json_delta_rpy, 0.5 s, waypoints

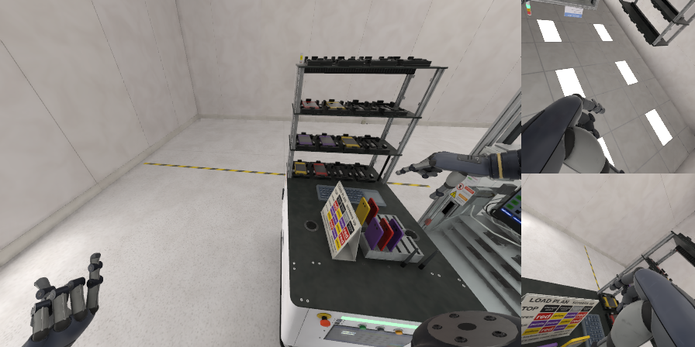R 356 -603 367, 39 8 -92, 80 47 38, 63, tips 15 -6 124, 15 99 125, 7 44 74, -10 40 66, -21 39 60. L 404 244 351, 83 11 55, 14 91 -39, 72, tips 15 12 123, 15 -106 123, 6 -44 74, -10 -41 66, -22 -39 59. Base. Head -20 34. Camera 133 -31 680, 77 -28 -57, -34 -94 0

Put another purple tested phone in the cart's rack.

{"right": {"position": {"x": 2.5, "y": -12.4, "z": -30.8}, "rotation": {"roll": 13.7, "pitch": 11.3, "yaw": -12.3}, "grip": 0.60, "thumb": {"thumb_x": 0.1, "thumb_y": 2.2, "thumb_z": 0.4}, "index": {"index_x": 0.0, "index_y": -2.1, "index_z": 0.4}, "middle": {"middle_x": 0.0, "middle_y": 0.1, "middle_z": -0.7}, "ring": {"ring_x": 0.0, "ring_y": 0.0, "ring_z": -0.4}, "little": {"little_x": 0.1, "little_y": 0.0, "little_z": -1.0}}, "left": {"position": {"x": -0.1, "y": -0.1, "z": 0.0}, "grip": 0.74, "index": {"index_x": 0.0, "index_y": -0.2, "index_z": 0.0}, "middle": {"middle_x": 0.0, "middle_y": -0.7, "middle_z": -0.7}, "ring": {"ring_x": -0.1, "ring_y": 0.3, "ring_z": -0.4}, "little": {"little_x": 0.2, "little_y": 0.0, "little_z": 0.0}}, "base": {"forward": 0.1, "left": 0.0, "turn_left": 0.0}}
